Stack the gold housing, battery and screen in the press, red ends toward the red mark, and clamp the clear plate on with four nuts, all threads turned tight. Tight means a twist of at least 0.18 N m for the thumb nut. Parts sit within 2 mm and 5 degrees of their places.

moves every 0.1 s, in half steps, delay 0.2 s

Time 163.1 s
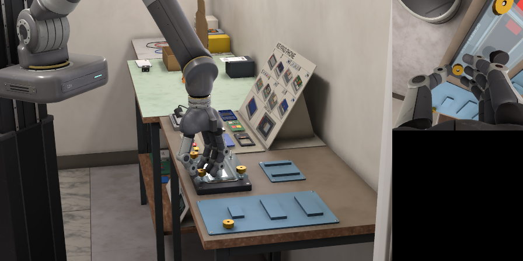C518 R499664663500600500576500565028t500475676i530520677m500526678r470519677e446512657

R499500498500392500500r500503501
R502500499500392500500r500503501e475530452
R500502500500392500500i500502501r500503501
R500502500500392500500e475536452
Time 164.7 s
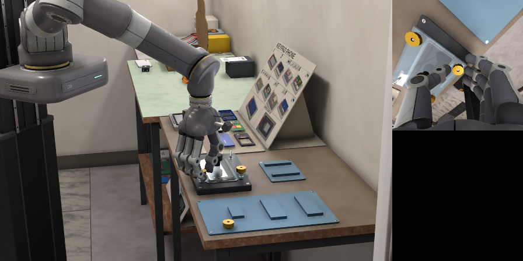C518 R499664663499600500435500424029t500473676i530525678m500525678r470525678e425545622

R497500499500398500500e484544484
R498500501500396500500e481550482
R500500500500396500500
R500500500500398500500e488546489
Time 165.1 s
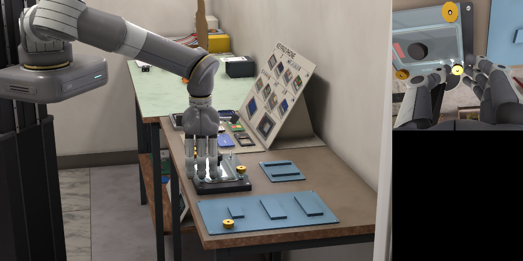C518 R499664663500600500509500400029t500473676i530525678m500525678r470525678e422554617

R500500500500398500500
R500502500500396500500e487544492
R500502500500396500500e488548493
R500500500500398500500e486548493
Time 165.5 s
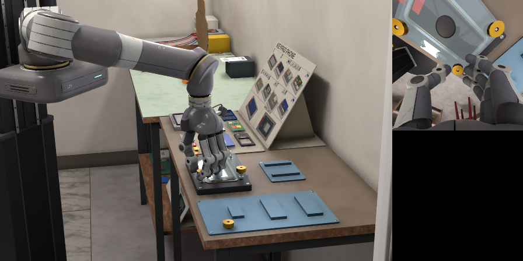C518 R499664663500600500577500437029t500473676i530525678m500525678r470525678e419565615

R499498498500398500500e491544497
R499500498498396501500e494544499
R500502500498398501500
R500500500500430500500e496530501
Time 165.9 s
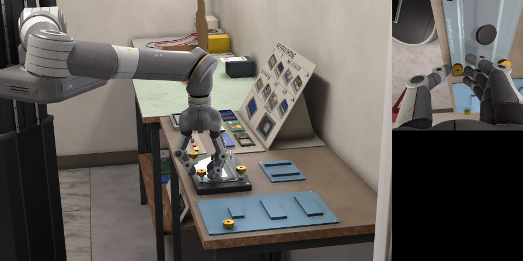C518 R499664663500600500599500511029t500473676i530525678m500525678r470525678e416575613

R500500500500472500500
R500500500500494500500
hold
Rt500502500i500497500m500498500r500499501
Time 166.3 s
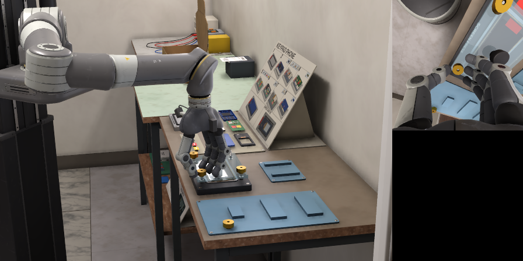C518 R499664663500600500581500559029t500473676i530525678m500525678r470525678e415582613

R498500501500502500500t500505500i500494500m500495500r500496501
R498500501500504500500m500495500r500495500
R500500500500506500500t500502499i500499499m500499499r500499499
R500500500500506500500t500505498i500499499m500497499r500499499
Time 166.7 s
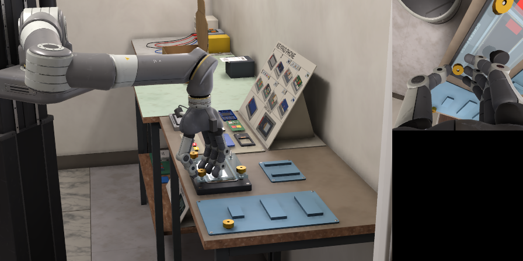C518 R499664663500600500581500558025t500475676i530522678m500523679r470523679e415582613

R500500500500518500500t500509496i500497498m500495498r500497498
R500500500500538500500t500510496i500496498m500493498r500496498
R500498500500564500500e506476501
R501498502500588500500t500510497i500497500m500492498r500497500
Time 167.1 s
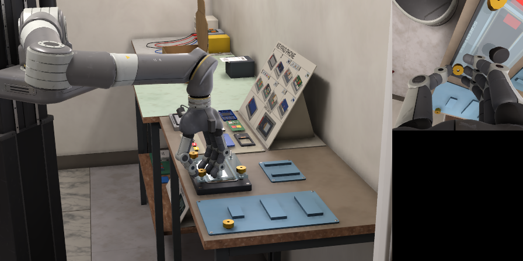C518 R499664663500600500587500549022t500478675i530519677m500523678r470520677e415580613

R501500502500600500500e508456502
R501498502500602500500i500498500r500498500
R503498501500604500500t500510497i500498500m500491498r500498500e511454505
R503498501500604500500
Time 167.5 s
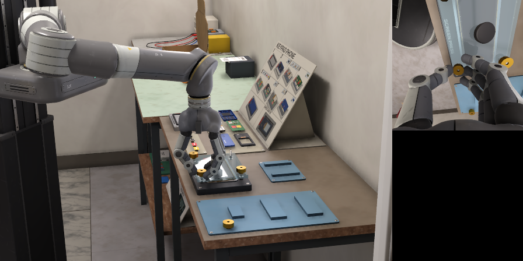C518 R499665663500600500600500493021t500478675i530516676m500523678r470517676e417573614

R502498499500604500500t500509497e513458508
R502498499500604500500t500507498i500501500m500492498r500501500
R502498499500602500500t500505498i500502500m500494498e512456511
R502500499500602500500t500504499r500502501
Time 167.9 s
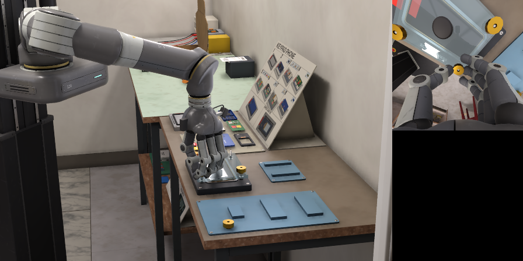C518 R499664663500600500557500418021t500479675i530514676m500523679r470515676e420562615

R502500499500604500500i500502501r500502501e512456514
R501498497500604500500
R501498497500604500500e514458517
R502500499500602500500
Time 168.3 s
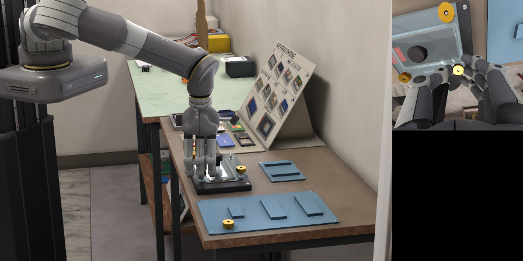C518 R499664663500600500482500402022t500478676i530517677m500523678r470517677e423552618

R501500497500604500500r500501500e516458520
R499498498500606500500t500504499
R499500498500608500500e519454528
R499500498500608500500m500495499e520458530
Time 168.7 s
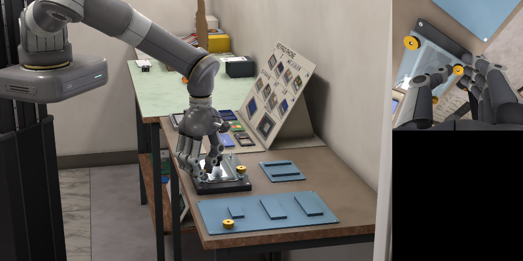C518 R500664663500600500417500445022t500477676i530517677m500523678r470518677e426543623

R499498498500608500500
R500498500498608501500e523458535
R499500498498608501500
R499500498500608500500m500494498
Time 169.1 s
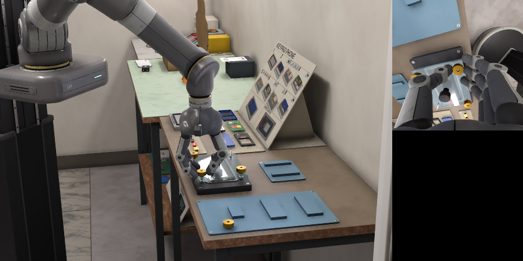C518 R500664663500600501401500514022t500477676i530517677m500523679r470518677e431532630

R498498501500608500500e522460540
R498500501500608500500m500495499
R500500500500608500500m500494499
R498498501500608500500m500495499
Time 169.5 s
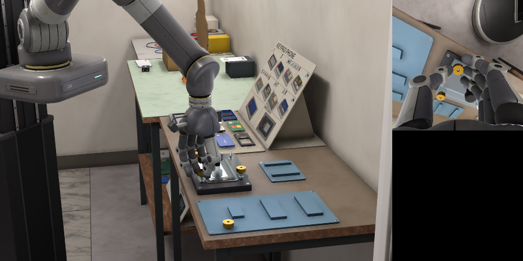C518 R499664663500600500444500583022t500477676i530517677m500523679r470518677e436523638

R498500501500608500500t500503499e522474543
R498500501500608500500i500501500
R498500501500608500500
R500500500500608500500
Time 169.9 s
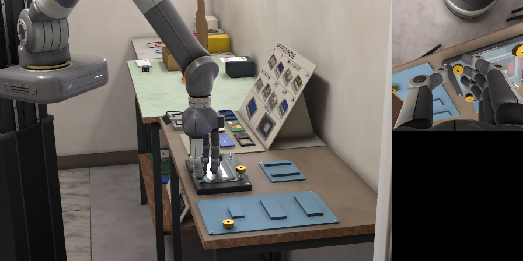C518 R499664663500600500533500594022t500477676i530517677m500523679r470518677e442516649

R500498500500600500500
R500498500500562500500
hold
R500500500500502500500t500504499i500499500m500494498
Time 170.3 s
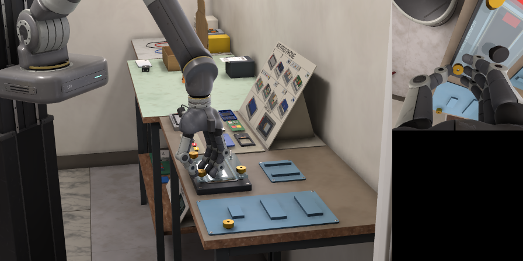C518 R499664663500600500589500545023t500477676i530518677m500523679r470518677e447511659

hold
Rt500503499m500496499
Rt500501500i500501500m500499500
Rt500499500m500501500r500501500
Rt500498500i500503500m500502500r500503500
Rt500496500i500504500m500503500r500504500
Rt500495500i500505500m500504500r500505500
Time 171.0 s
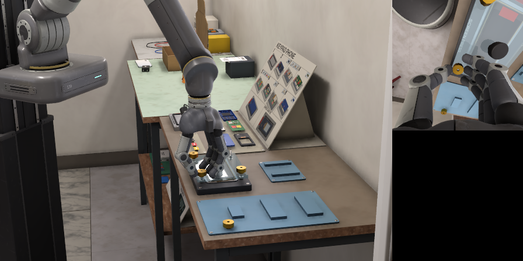C518 R499664662500600500591500542025t500476676i530518677m500524679r470519677e447511660

Rt500494499i500508500m500505499r500507500
Rm500503499
Rm500501499
Rt500499500r500502501
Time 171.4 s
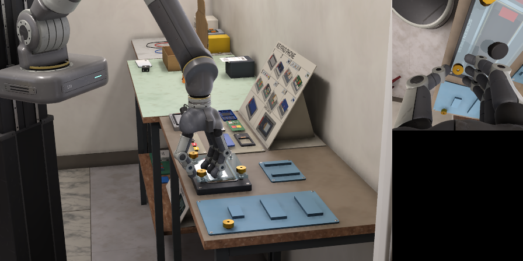C518 R499664663500600500591500542034t500471676i530525677m500528679r470525677e447511661

R500496500i500501501
R500486500500490500500
R500474500500476500500
R502458492500452500500
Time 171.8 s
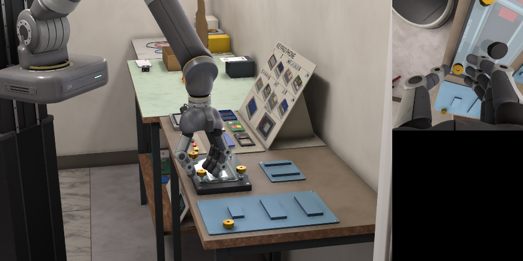C518 R499664663500600500590500543036t500469676i530528678m500529678r470528678e447511661

R505450482501430502500
R509464460501412502500
R513488443500402500500
R516502434500400500500
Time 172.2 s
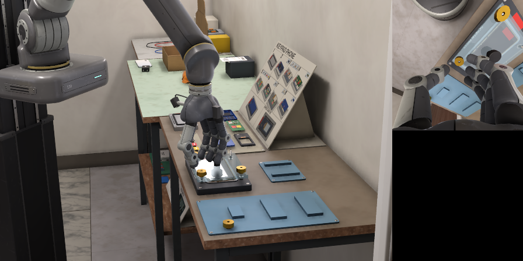C518 R500654660500600500564500577036t500469676i530528678m500529678r470528678e440508657

R516502434500400500500e466554424
R515500437500400500500e463558426
R515500437500400500500
R517502438500400500500
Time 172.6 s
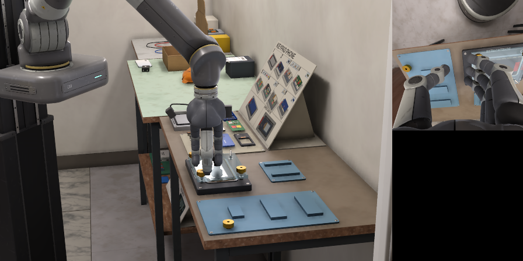C518 R503654648500600500502500600036t500469676i530528678m500529678r470528678e432516641

R516502438500402500500
R515500440499404498500e473562453
R515500440499404498500e473564456
R515502440500406500500e478562464
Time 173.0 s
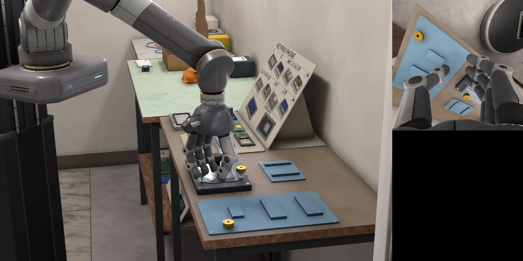C518 R507654632499600500426499567036t500469676i530528678m500529678r470528678e425529629

R514502442500408500500e483560471
R515500444499408498500e485560474
R514500442499408498500e487560477
R514500442500408500500e493558483
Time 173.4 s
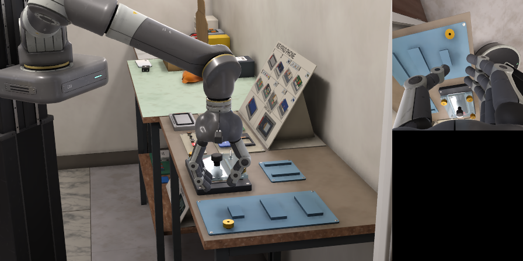C518 R510654619499600500400499501036t500469676i530528678m500529678r470528678e420544620

R514502442500410500500e498556487
R513512448499416498500e502556489
R509538460499436498500e506562491
R508554476499458498500
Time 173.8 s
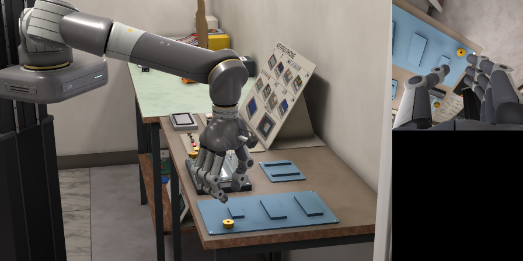C518 R513654606499600501422500437036t500469676i530528678m500529678r470528678e419557616

R505548489499480498500
R502530499
R499514503
hold
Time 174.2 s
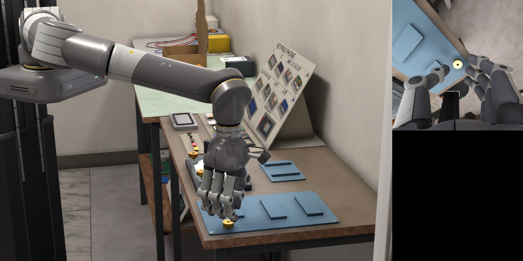C518 R515664601500600501442500418036t500469676i530528678m500529678r470528678e420568615

hold
hold
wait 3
R498508501
R497516499
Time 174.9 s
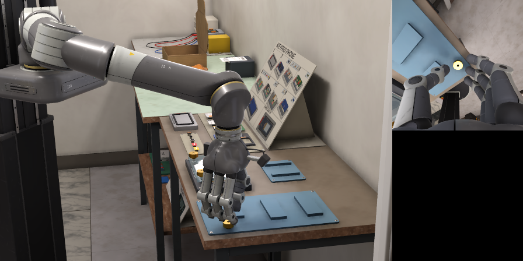C518 R514665601500600500442500419036t500469676i530528678m500529678r470528678e420569615

R497524499
R500528500
R500526500
R500516500
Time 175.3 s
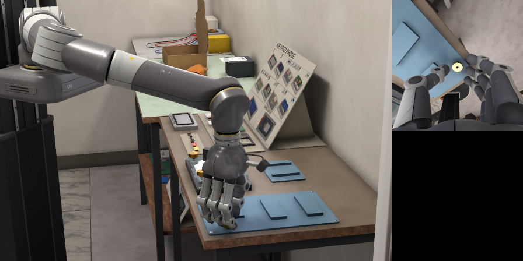C518 R514669601500600500442500419036t500469676i530528678m500529678r470528678e420571615

R498506501
R499502503
hold
hold
